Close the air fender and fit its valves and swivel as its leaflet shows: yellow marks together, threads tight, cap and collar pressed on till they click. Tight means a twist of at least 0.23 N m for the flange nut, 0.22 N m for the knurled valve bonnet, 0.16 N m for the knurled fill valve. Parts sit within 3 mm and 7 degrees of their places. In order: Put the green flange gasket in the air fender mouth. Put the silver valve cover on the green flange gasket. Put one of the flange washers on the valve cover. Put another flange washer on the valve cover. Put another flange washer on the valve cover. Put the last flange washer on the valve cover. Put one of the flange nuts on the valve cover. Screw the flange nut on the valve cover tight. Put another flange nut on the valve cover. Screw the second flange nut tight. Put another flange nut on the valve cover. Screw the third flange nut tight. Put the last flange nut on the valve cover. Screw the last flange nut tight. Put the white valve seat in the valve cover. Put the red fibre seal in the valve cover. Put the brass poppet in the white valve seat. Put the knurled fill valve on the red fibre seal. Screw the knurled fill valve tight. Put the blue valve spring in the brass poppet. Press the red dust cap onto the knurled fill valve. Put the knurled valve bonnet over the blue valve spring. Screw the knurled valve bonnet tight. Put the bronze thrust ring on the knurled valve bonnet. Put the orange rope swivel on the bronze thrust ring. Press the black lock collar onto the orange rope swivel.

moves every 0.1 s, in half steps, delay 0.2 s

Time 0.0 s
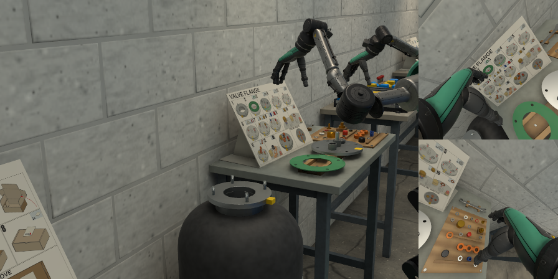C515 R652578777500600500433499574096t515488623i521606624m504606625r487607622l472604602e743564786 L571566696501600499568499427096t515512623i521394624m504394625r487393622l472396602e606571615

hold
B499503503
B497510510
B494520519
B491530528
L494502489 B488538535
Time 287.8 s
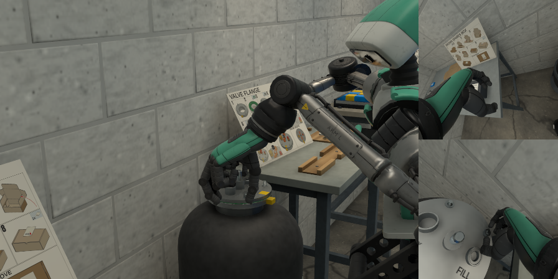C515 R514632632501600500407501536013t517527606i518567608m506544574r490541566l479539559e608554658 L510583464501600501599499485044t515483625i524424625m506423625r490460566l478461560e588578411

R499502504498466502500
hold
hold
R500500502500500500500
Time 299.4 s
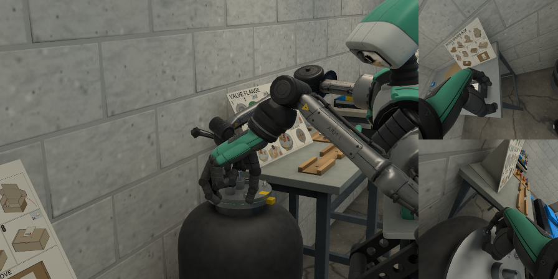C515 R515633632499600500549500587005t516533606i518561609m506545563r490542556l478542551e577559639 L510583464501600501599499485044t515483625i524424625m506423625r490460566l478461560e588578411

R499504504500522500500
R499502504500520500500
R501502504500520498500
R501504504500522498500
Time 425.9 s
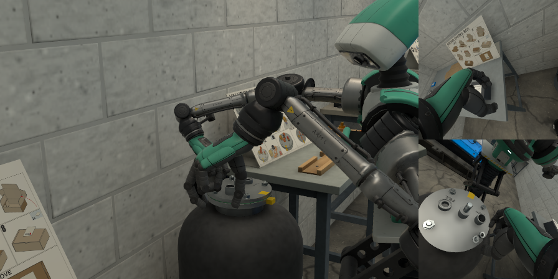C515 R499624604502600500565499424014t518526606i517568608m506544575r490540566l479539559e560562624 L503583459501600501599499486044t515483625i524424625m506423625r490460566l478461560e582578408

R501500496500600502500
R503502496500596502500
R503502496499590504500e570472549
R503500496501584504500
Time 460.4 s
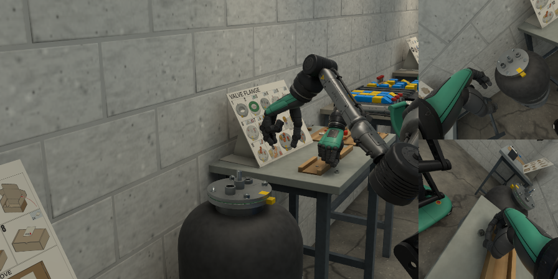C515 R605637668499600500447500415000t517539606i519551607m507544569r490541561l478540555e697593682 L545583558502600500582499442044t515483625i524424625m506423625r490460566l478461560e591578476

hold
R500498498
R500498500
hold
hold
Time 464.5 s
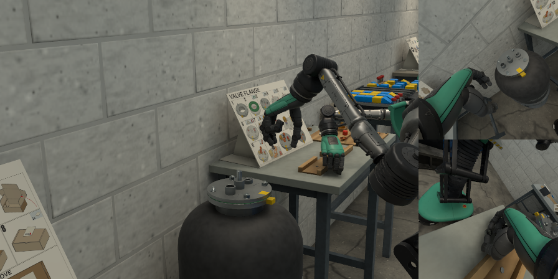C515 R607643667499600500502500400005t518532606i518560607m506543572r491540564l479539558e684593679 L545583558502600500582499442044t515483625i524424625m506423625r490460566l478461560e591578476

Rm500500497l501501498
Ri501494498m500500497r500500497l500500498
Rm500500497r500500497l500500498
hold
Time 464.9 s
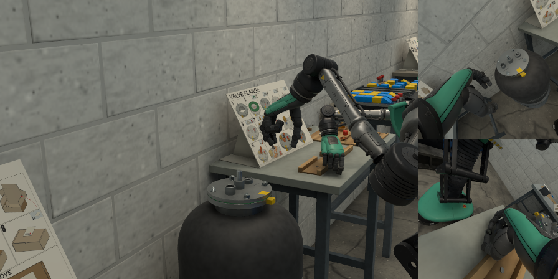C515 R607643667499600500502500400004t518532606i519561607m506543568r491540561l479540555e684593679 L545583558502600500582499442044t515483625i524424625m506423625r490460566l478461560e591578476

Rm500500497r499501498l500501498
R500496500t500505498l500501498
R500486500m500501498
R500470500r500501499l500501499
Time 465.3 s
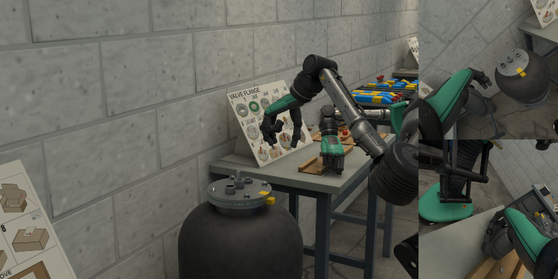C515 R607643667499600500502500400004t518532606i519560608m507543565r490540558l479541553e684593679 L545583558502600500582499442044t515483625i524424625m506423625r490460566l478461560e591578476

R502452500502498500500m500501499l500501499
R504444503502482500500
R503444505500454500500m500501499r500502499
R505456507498430500500e446448495
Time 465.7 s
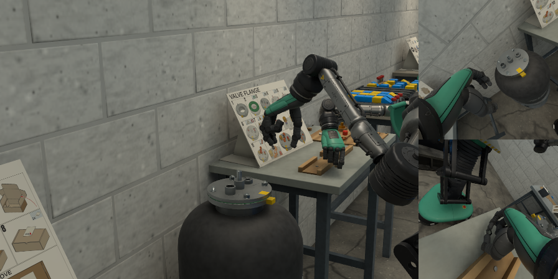C515 R607636667499600501504501400005t518532606i518560608m507544563r490541557l478542551e684591679 L545583558502600500582499442044t515483625i524424625m506423625r490460566l478461560e591578476

R504468509500416500500e442428495
R506476511500412500500e445420491
R508480512500410500500e447420487
R510482512500410498500e458420484
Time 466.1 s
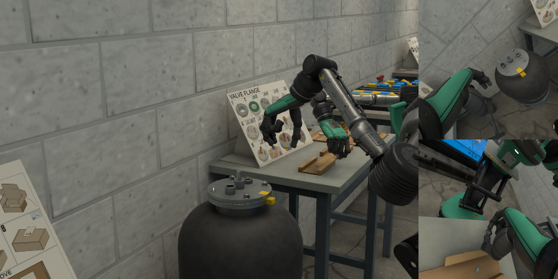C515 R608628669498600500552501415005t518532606i518560608m507545563r490543556l478542551e675581679 L545583558502600500582499442044t515483625i524424625m506423625r490460566l478461560e591578477

R510482512500408498500e465422483
R508480512500408500500e473418482
R508482512500410500500e485416483
R508480512502410500500e491416482
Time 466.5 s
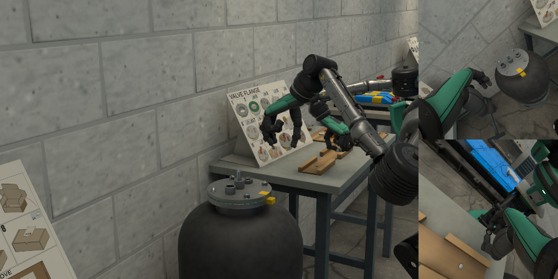C515 R610624671499600499593500464005t518532606i518560608m507545563r490543556l478542551e666564677 L545583558502600500582499442044t515483625i524424625m506423625r490460566l478461560e591578477

R510480512500410500500e504428489
R510480510500410500500
R510482512500410500500
R508482512500410500500
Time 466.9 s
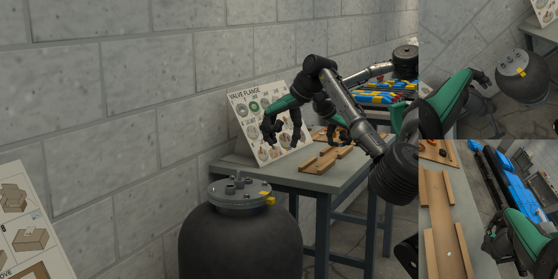C515 R612620674500600499596501527005t518532606i518560608m507545563r490543556l478542551e665548674 L545583558502600500582499442044t515483625i524424625m506423625r490460566l478461560e591578477

R506482511500410500500
R508480510500410500500
R508480510500410500500
R508482510500416500500
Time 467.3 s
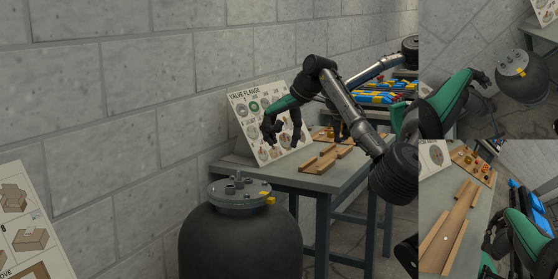C515 R613617676500600499560501580005t518532606i518560608m507545563r490543556l478542551e672540676 L545583558502600500582499442044t515483625i524424625m506423625r490460566l478461560e591578477

R506486509500426500500
R507488507500444500500
R504492503500464500500i501493497
R502496500500480502500
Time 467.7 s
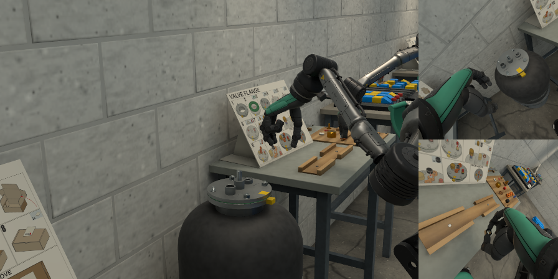C515 R615613678501600499507501600005t518532606i518560608m507545563r490543556l478542551e686535680 L545583558502600500582499442044t515483625i524424625m506423625r490460566l478461560e591578476

R500498502500490502500
R502498502500496500500
R502498500500498500500
hold
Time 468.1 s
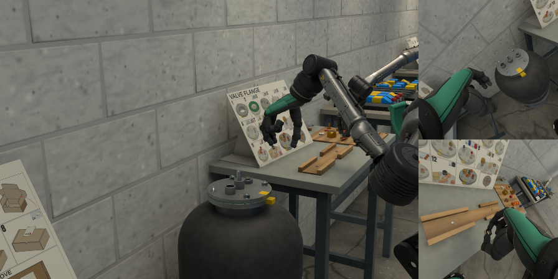C515 R615613678501600499493501600005t518532606i518560608m507545563r490543556l478542551e692535682 L545583558502600500582499442044t515483625i524424625m506423625r490460566l478461560e591578476

R500500500
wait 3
B501502502
B505510509
B510521520
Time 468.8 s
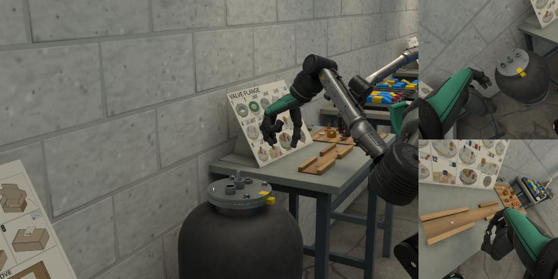C515 R615613678501600499492501600005t518532606i518560608m507545563r490543556l478542551e692535682 L545583558502600500582499442044t515483625i524424625m506423625r490460566l478461560e591578477

B515532531
B518541541
B522550549
B524557555
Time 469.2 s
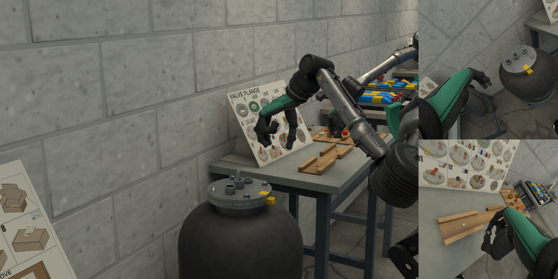C515 R603613673500600499487501599005t518532606i518560608m507545563r490543556l478542551e678535680 L539583549501600500585499447044t515483625i524424625m506423625r490460566l478461560e588578469

B526561559
B526562561
B527562561
B525559558
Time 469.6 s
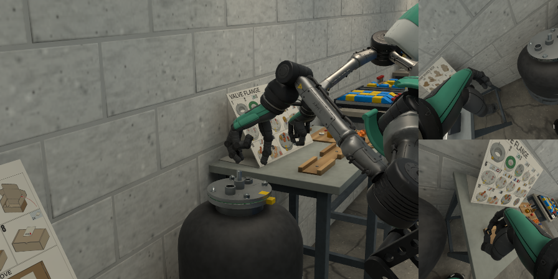C515 R564613650501600499472501596005t518532606i518560608m507545563r490543556l478542551e639535669 L520583519501600500592499460044t515483625i524424625m506423625r490460566l478461560e582578448

B523554553
B521547546
B518538537
B513528527
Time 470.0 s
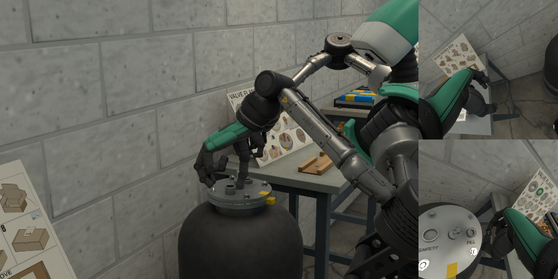C515 R527613620501600500457501590005t518532606i518560608m507545563r490543556l478542551e598535651 L505584482502600501597498476044t515483625i524424625m506423625r490460566l478461560e579578423

B507517517
hold
hold
hold
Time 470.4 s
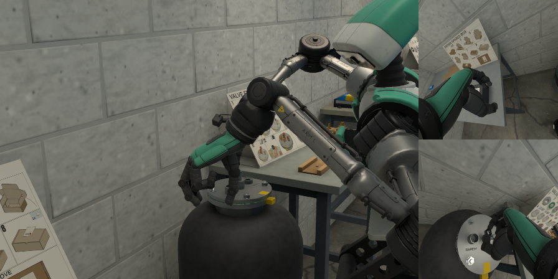C515 R511613602501600500449500586005t518532606i518560608m507545563r490543556l478542551e579535639 L500584463502600501599498484044t515483625i524424625m506423625r490460566l478461560e579578411

hold
hold
hold
hold
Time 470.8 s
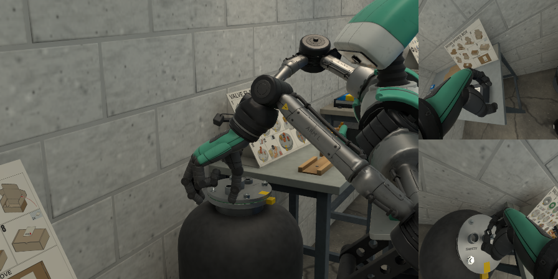C515 R512613602501600500449501586005t518532606i518560608m507545563r490543556l478542551e579535639 L502583464501600501599499484044t515483625i524424625m506423625r490460566l478461560e579578410

hold
hold
Rt499505498i501493495
R498500500
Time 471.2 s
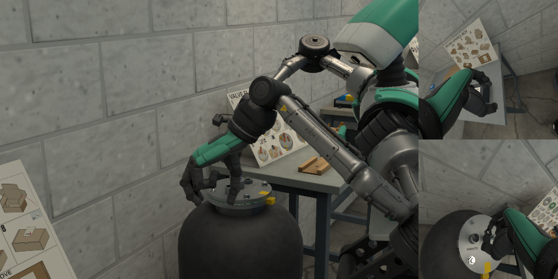C515 R511613602501600500449501586005t518532606i518560608m507545563r490543556l478542551e579535639 L501583463501600501599499484044t515483625i524424625m506423625r490460566l478461560e579578410

R484502507
R464506517
R446518526500498502500
R437530530
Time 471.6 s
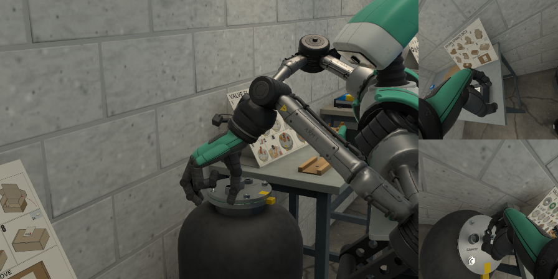C515 R510613603501600500449501586005t517532606i518560608m507545563r490543556l478542551e578535639 L501583463501600501599499484044t515483625i524424625m506423625r490460566l478461560e579578410

R455550522
R480564510502500502500
R496558501
R500538500
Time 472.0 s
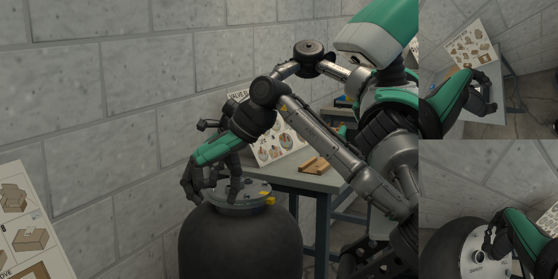C515 R499619608501600500448501586005t517532606i518560608m507545563r490543556l478542551e574540637 L501583463501600501599499484044t515483625i524424625m506423625r490460566l478461560e579578410

R500520500
R502512500
R502506500
hold
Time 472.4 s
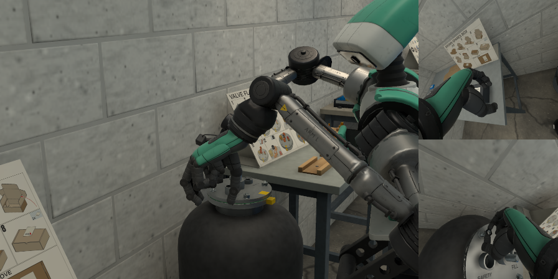C515 R499628608500600500448500586005t517532606i518560608m507545563r490543556l478542551e571544636 L501583463501600501599499484044t515483625i524424625m506423625r490460566l478461560e579578410

R500502500
hold
hold
hold
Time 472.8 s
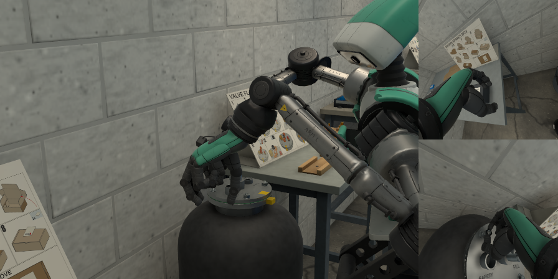C515 R499629608500600500448500586005t517532606i518560608m507545563r490543556l478542551e571545636 L501583463501600501599499484044t515483625i524424625m506423625r490460566l478461560e579578410

R500506500
R500512498
R500516498
R500514500
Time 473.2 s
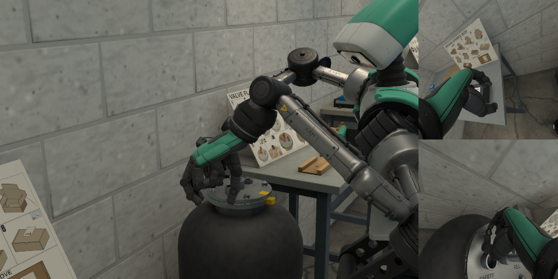C515 R499630608499600500448500586005t517532606i518560608m507545563r490543556l478542551e571545636 L501583463501600501599499484044t515483625i524424625m506423625r490460566l478461560e579578410

hold
hold
hold
R500500500500542500500t501507497i502491496
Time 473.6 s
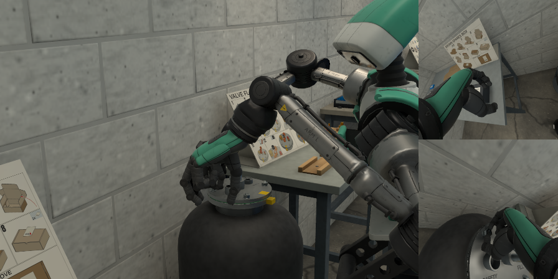C515 R499632608500600500448499586005t517532607i518560607m507545563r490543556l478542551e570546636 L501583463501600501599499484044t515483625i524424625m506423625r490460566l478461560e579578410

R502500498500584500500t501508496i502491495e455514450
R500500498500604500500
R498500498500606500500i501491495
R498500498500608500500
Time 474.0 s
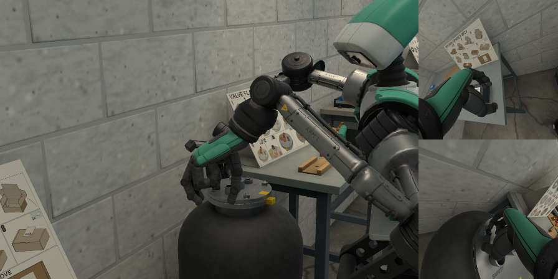C515 R499632608499600500483500599005t518532607i519560607m507545563r490543556l478542551e566548631 L501583463501600501599499484044t515483625i524424625m506423625r490460566l478461560e579578410

R500500498500608500500
R498500498500608500500
R498500498500606500500
R498500500500606500500
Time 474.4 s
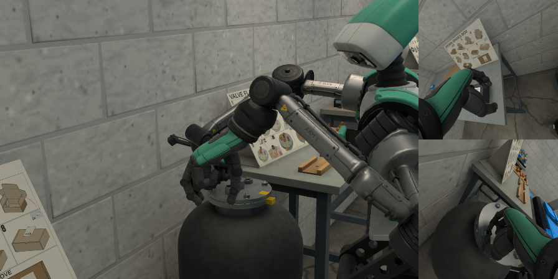C515 R499633608499600501556500583005t518532607i518560607m507545563r490543556l478542551e557556621 L501583463501600501599499484044t515483625i524424625m506423625r490460566l478461560e579578410

R498500500500606500500
R498500500500606500500
R498500500500606500500
R498500502500606500500
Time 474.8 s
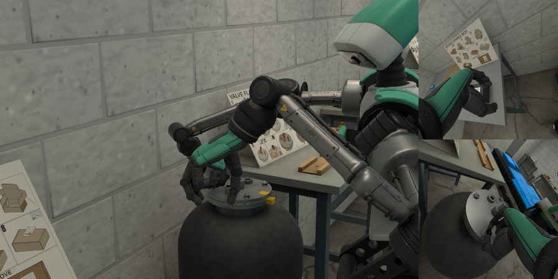C515 R499633607500600501598500521005t518532606i518560608m507545563r490543556l478542551e553565613 L501583463501600501599499484044t515483625i524424625m506423625r490460566l478461560e579578410

R498500502500606500500
R498500502500606500500
R497502504500606502500
R499500504500606502500e562490606
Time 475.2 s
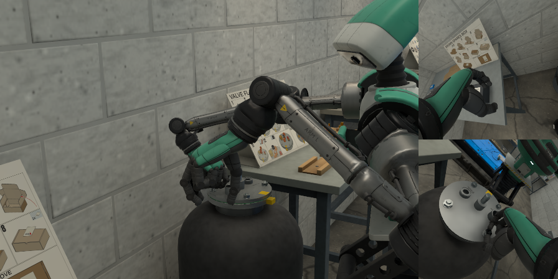C515 R498633607501600501585499448005t518532606i518560608m507545563r490543556l478542551e554570614 L501583463501600501599499484044t515483625i524424625m506423625r490460566l478461560e579578410

R499500504500608502500
R499500504500608500500
R501500504500606502500
R501500504500606502500
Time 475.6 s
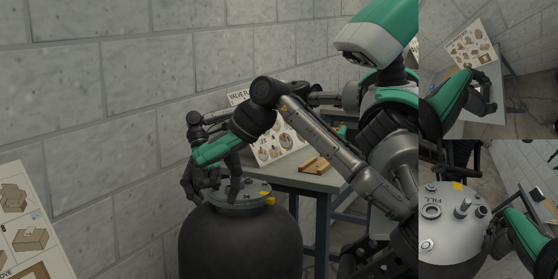C515 R498633607501600500525500403005t518532606i518560607m507545563r490543556l478542551e566569633 L501583463501600501599499484044t515483625i524424625m506423625r490460566l478461560e579578410

R502500502500600502500
R502498502500564502500
R502496500500524502500
R502494500
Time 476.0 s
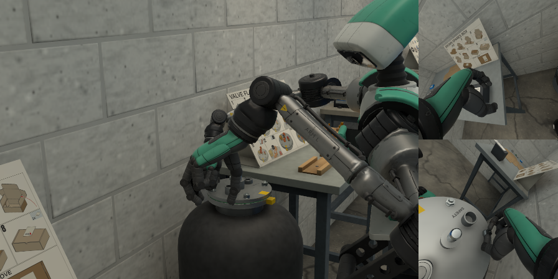C515 R498633608501600500455500410005t518532606i518560607m507545563r490543556l478542551e582565648 L501583463501600501599499484044t515483625i524424625m506423625r490460566l478461560e579578410

hold
R502494500
hold
hold
hold
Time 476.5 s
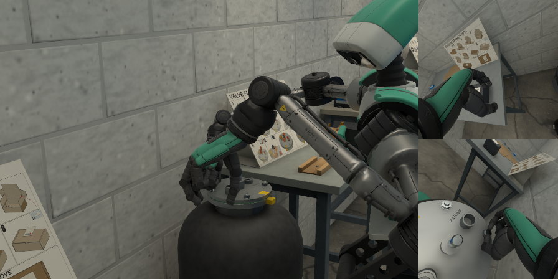C515 R498632608501600500452500412005t518533606i518560608m507545563r490543556l478542551e585564650 L501583463501600501599499484044t515483625i524424625m506423625r490460566l478461560e579578410

R502494500500494500500t500504498i501495497
R502494500500486500500t499500500i500499500
R502496498500468500500t500499500i500501500
R502498498500448500500t500498500i500502500
R502498500500424500500t501497500i500503500
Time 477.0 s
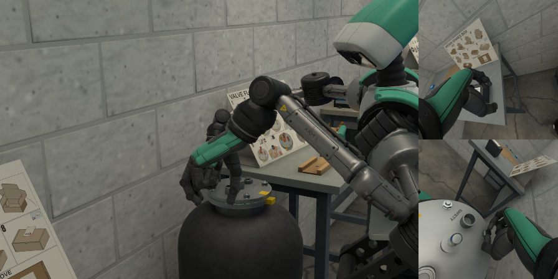C515 R498632608501600500456500410005t518533606i518560608m507545563r490543556l478542551e584565650 L501583463501600501599499484044t515483625i524424625m506423625r490460566l478461560e579578410

R500498500500404500500t500496500i499503500e423508438
R500496498500392500500i499504500
R500494498500390500500m500499504r500500503l500499503
R500494498500390498500t500499500m500499506r500499504
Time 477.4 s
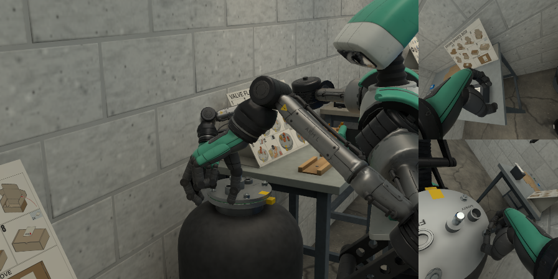C515 R498631608500600500505500400010t518529606i518563608m507545563r490543556l478542551e574567642 L501583463501600501599499484044t515483625i524424625m506423625r490460566l478461560e579578410

R502498498502390498500r500498507l501498506
R502500498502390500500m500500506l500499503
R502500498502390500500m500500505r500500503l500500503
R502500500502390498500m500500505r500500502l500500502
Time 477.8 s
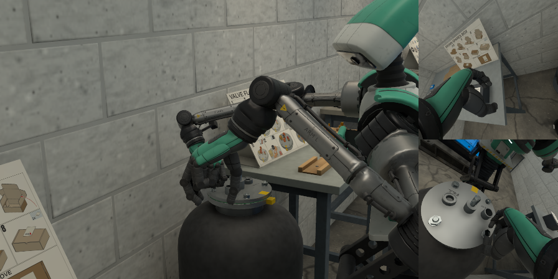C515 R498631608500600499574500433013t518527606i517567608m507544568r490541560l478541554e558568623 L501583463501600501599499484044t515483625i524424625m506423625r490460566l478461560e579578410

R500498500504388499500r500500502
R500498502504388501500
R500500502502390500500r500500502l500500501
R502500502500390500500e515452529
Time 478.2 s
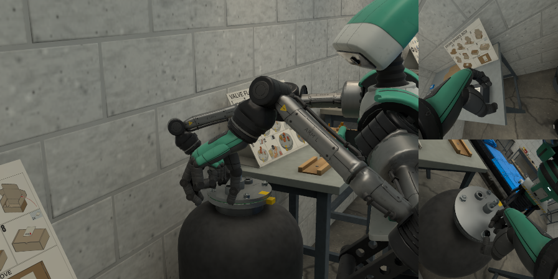C515 R499630607500600499600500505013t518527606i517567608m507544574r490541564l478540558e553567612 L501583463501600501599499484044t515483625i524424625m506423625r490460566l478461560e579578410

R502498502500390500500
R502496502500392502500l501499501
R502500500500392500500
R500502500500392500500r500499500
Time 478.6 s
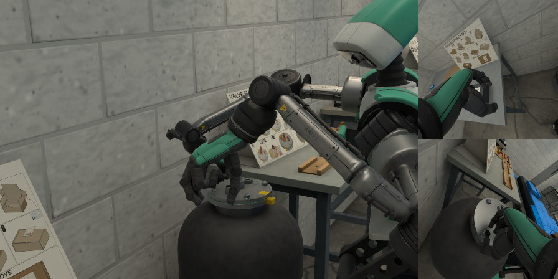C515 R499630608500600500567500575013t518527606i517567608m507544574r490541566l478540559e556557618 L501583463501600501599499484044t515483625i524424625m506423625r490460566l478461560e579578410

R500504500500390500500
R500504500500392500500
R502504500500398502500
R502502500500434502500
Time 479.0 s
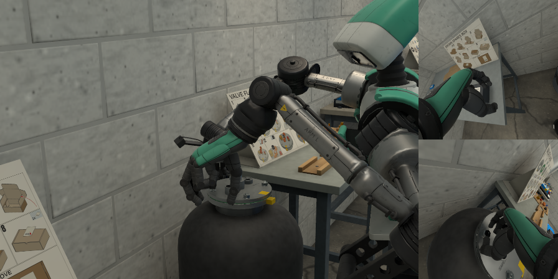C515 R498631608500600500494500600013t518527606i517567608m507544574r490540566l479539560e563549628 L501583463501600501599499484044t515483625i524424625m506423625r490460566l478461560e579578410

hold
hold
R498500500
hold
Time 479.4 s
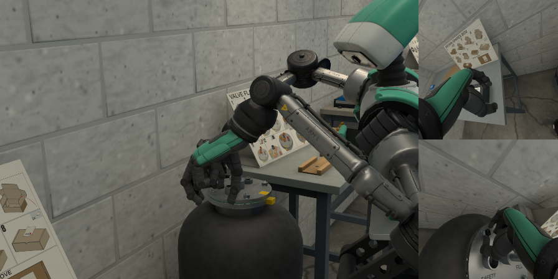C515 R499631608499600500448499585013t518527606i517567608m507544574r490540566l479539560e570546636 L501583463501600501599499484044t515483625i524424625m506423625r490460566l478461560e579578410

hold
Rt500505500i501494500
hold
hold
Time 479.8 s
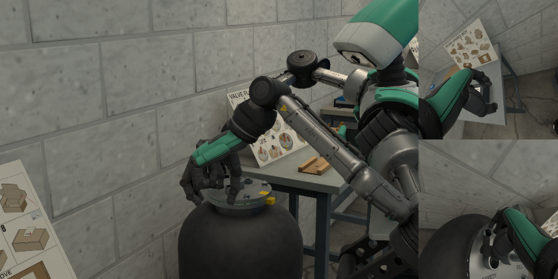C515 R499631608499600500448499586013t518527606i517567608m507544574r490540566l479539560e570547636 L501583463501600501599499484044t515483625i524424625m506423625r490460566l478461560e579578410

Rt500502500i501494500
Ri501495500
Rt500498500i500499499
Rt500500499i500498498m500500499r500500499l500500499
Rt500503498i500495497m500500497r500500497l500500498
